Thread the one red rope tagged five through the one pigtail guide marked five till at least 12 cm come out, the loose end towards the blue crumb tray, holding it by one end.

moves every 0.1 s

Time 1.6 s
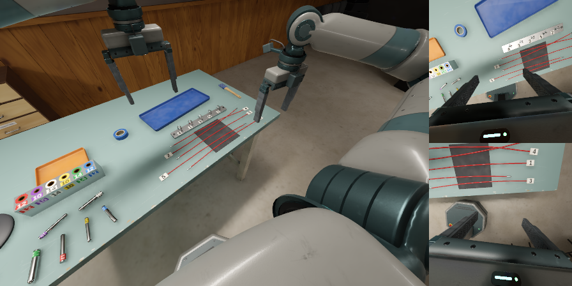C549 R553589361500600500586500551128e631536331 L451565353500600500586500551128e397512288

R500499499500500500497 L500499498
R499500500500502500500
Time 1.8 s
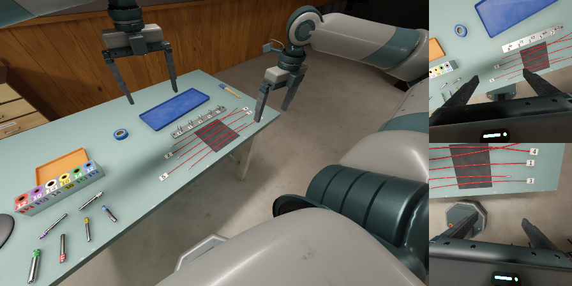C549 R553589361500600500586500551125e631536331 L451565353500600500586500551128e397511288

R497502502500505500492
R494505504500510500500
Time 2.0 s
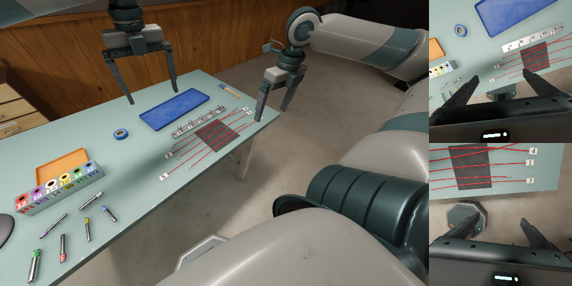C549 R553590361500600500588500548119e631535332 L451565353500600500586500551128e397511288

R492509507500515500492 L499499499
R490512510501519500500
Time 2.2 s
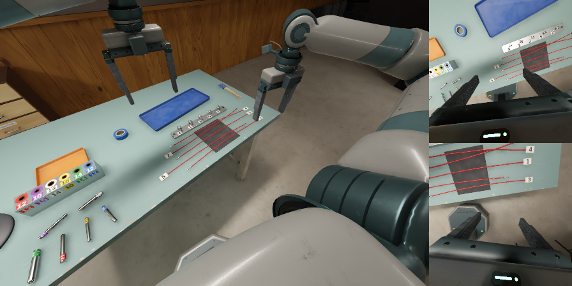C549 R551591362500600500591500540111e630535332 L451565353500600500586500551128e397511288

R488514512501522500493
R487514513500524500500
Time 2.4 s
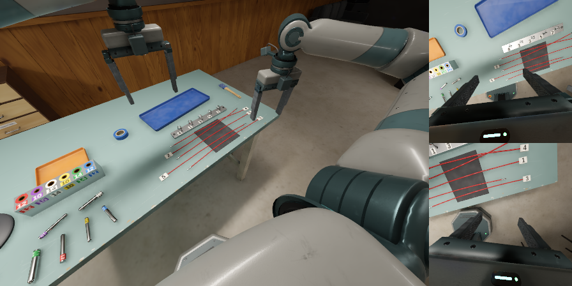C549 R549594365500600500596500529104e629534334 L451565353500600500586500551128e397512288

R487515513500525500492
R487515513500525500500
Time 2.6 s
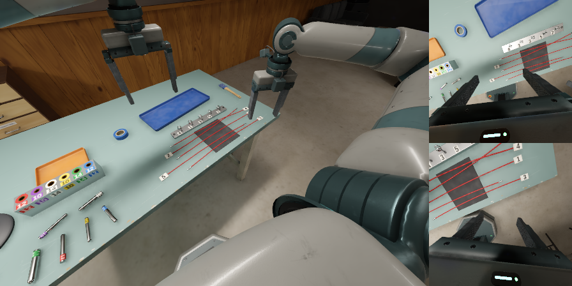C549 R548596366500600499598500519096e627533336 L451565353500600500586500551128e397512288

R487515513501524500492
R487515514501525501500
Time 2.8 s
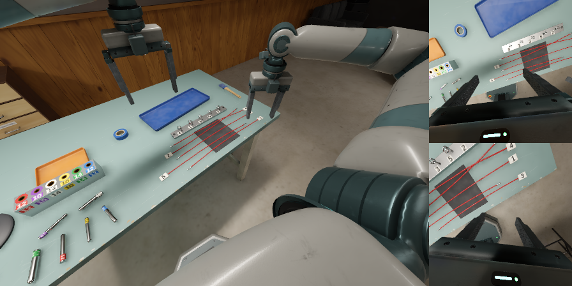C549 R545599369501600499600500502088e625532338 L451565353500600500586500551128e397512288

R487515514501525500493e488502513
R487515514501525500500
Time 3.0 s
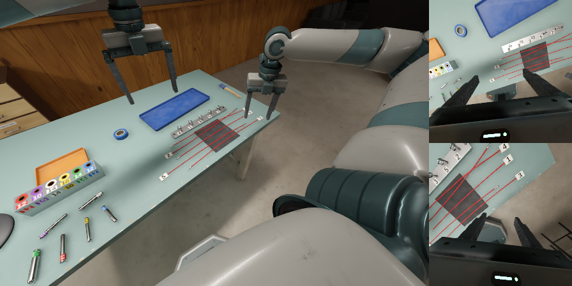C549 R543601372500600500599500488081e623532339 L451565353500600500586500551128e397511288

R486516513501525500492
R486516513501524500500
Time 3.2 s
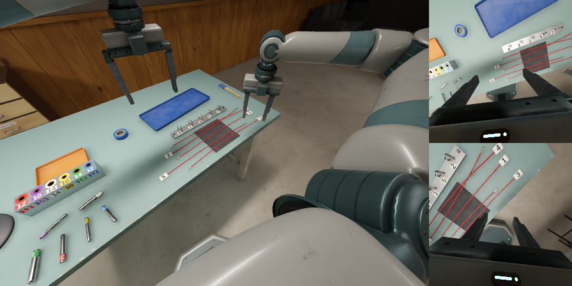C549 R541604374501600500597499474073e620532342 L451565353500600500586500551128e397511288

R487515513501525501493
R487515513500525501500
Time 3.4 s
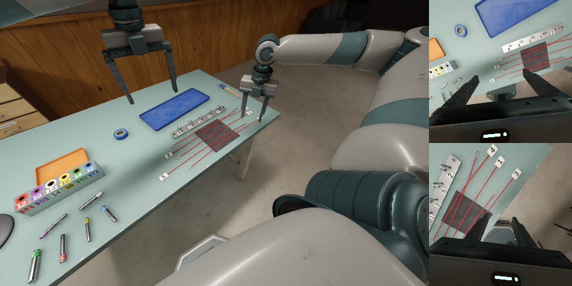C549 R539607376500600500592500462066e618532344 L451565353500600500586500551128e397511288

R487516514500525501496 L500499498
R486517515500525500500
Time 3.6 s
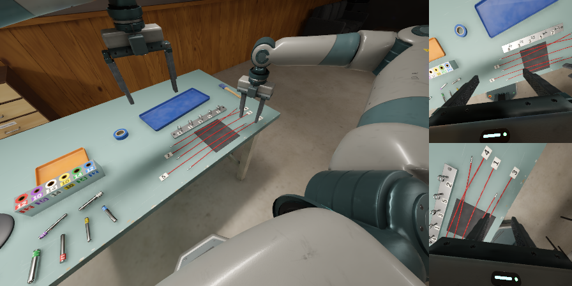C549 R538609378500600500588500452062e616532345 L451565353500600500586500551128e397511288

R485519515501524500500
R485520516501524500500
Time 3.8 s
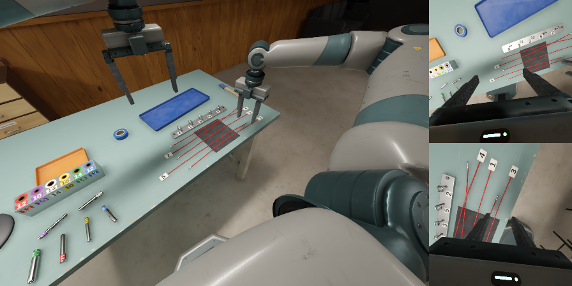C549 R535613381500600500578499438062e613531348 L451565352500600500586500551128e397511288

R485521515501523500500
R487519514501519500500
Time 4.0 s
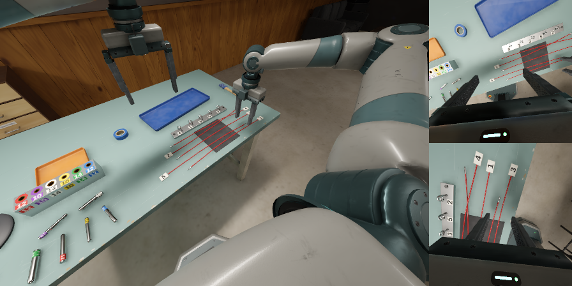C549 R532616383501600500570499429062e610532350 L451565352500600500586500551128e397511288

R489516511501515500500
R493510507500510501500
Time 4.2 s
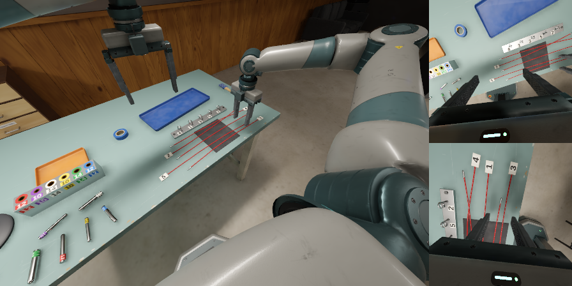C549 R531619385501600500564499423062e607532352 L451565352500600500586500551128e398511288

R496505503
hold
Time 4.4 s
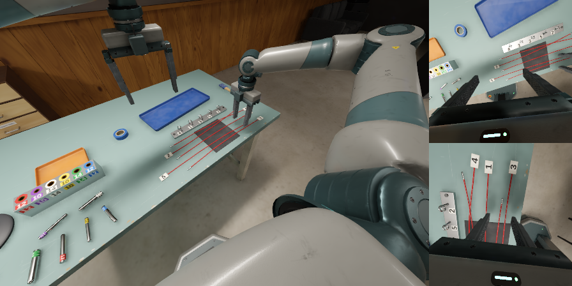C549 R530620386500600500562500421062e606533352 L451565352500600500586500551128e398511288

R499500499501501500500
hold
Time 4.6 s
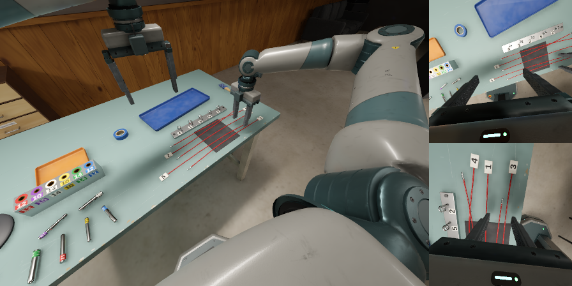C549 R530620386500600500561500421062e606533352 L451565352500600500586500551128e397511288

hold
hold
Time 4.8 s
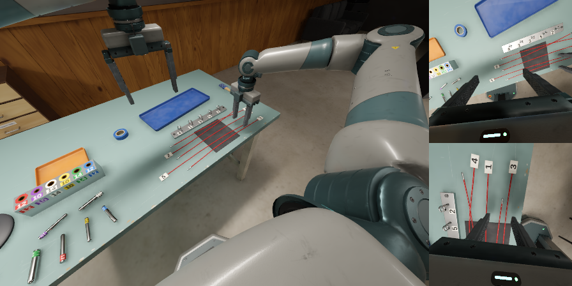C549 R530620386500600500561500421062e606533352 L451565352500600500586500551128e397511288

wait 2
R500498498
R500497498
hold
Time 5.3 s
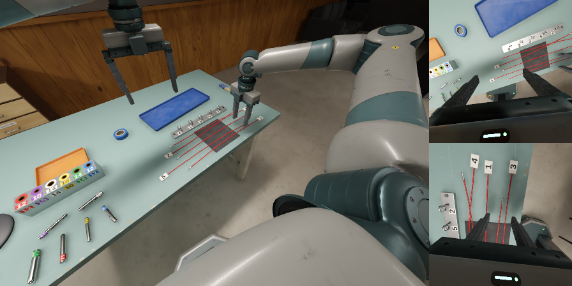C549 R530620386500600500561500421062e606533352 L451565352500600500586500551128e397511288

hold
hold
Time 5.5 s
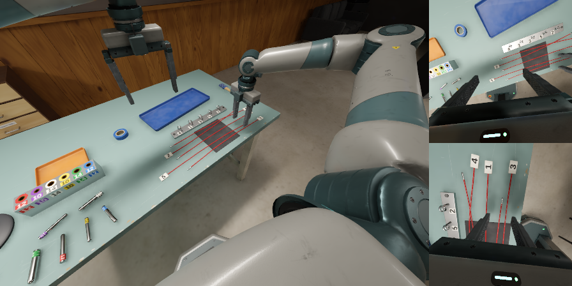C549 R530620386500600500561500421062e606533352 L451565352500600500586500551128e397511288

R500499498500500500460
R500504500500500500460
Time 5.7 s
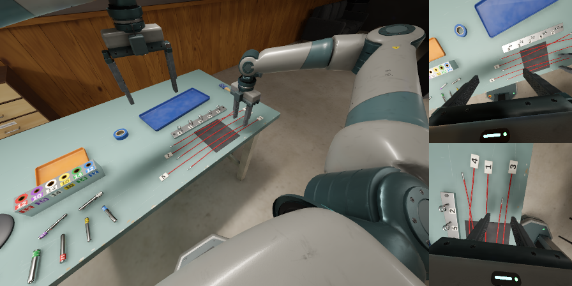C549 R530620386500600500561500421044e606533352 L451565352500600500586500551128e397511288

R500510502500500500460
R501514503500499500485
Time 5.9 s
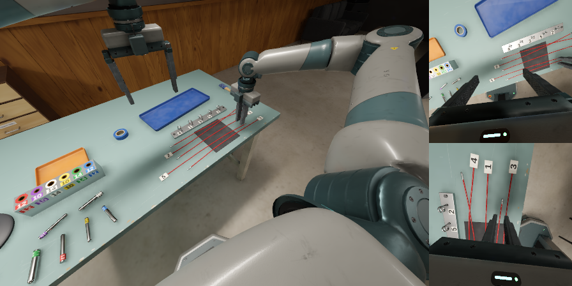C549 R530621386500600500561500421020e606533353 L451565352500600500586500551128e397511288

R501516503
R501516502
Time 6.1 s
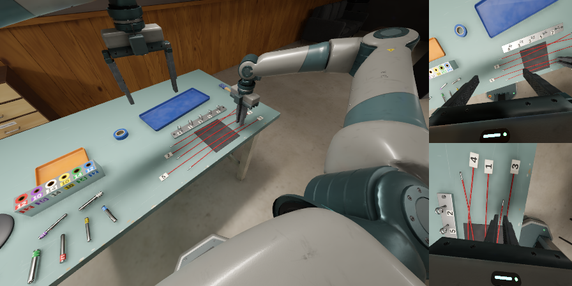C549 R530624387500600500562500421013e605534353 L451565352500600500586500551128e398511288

R500515501
R500514500e497513504
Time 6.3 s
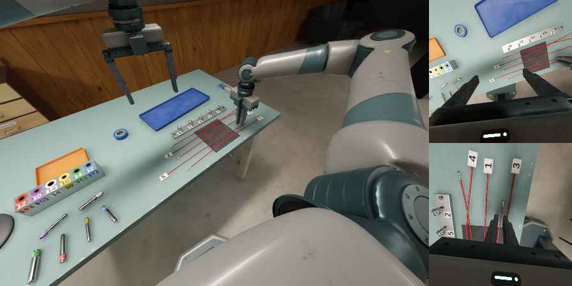C549 R530627387500600500562500421013e605535353 L451565352500600500586500551128e397511288

R500513500e498512503
R500513499e498512503
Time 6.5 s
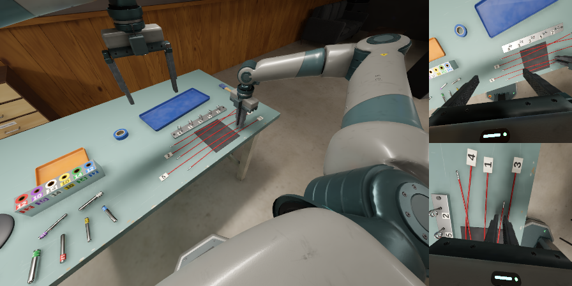C549 R531629388500600500562500421013e605537354 L451565352500600500586500551128e397511288

R500512499
R499508498
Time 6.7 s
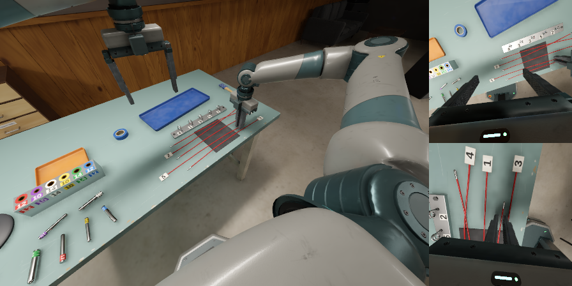C549 R531631388500600500562500421013e605539354 L451565352500600500586500551128e397511288

hold
hold
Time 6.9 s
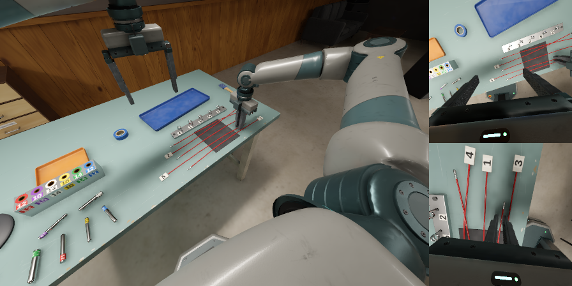C549 R530632388500600500562500421013e605539354 L451565353500600500586500551128e397511288

R500502498
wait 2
R500500498500500500487
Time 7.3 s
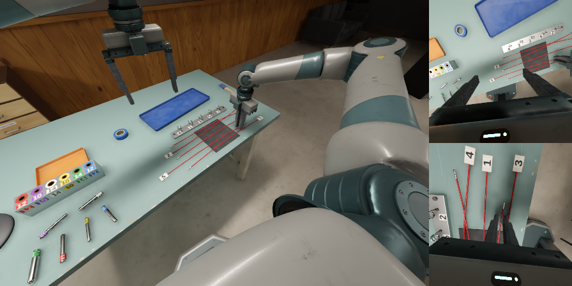C549 R530632388500600500562500421013e605539354 L451565353500600500586500551128e397512288

R500499498
hold
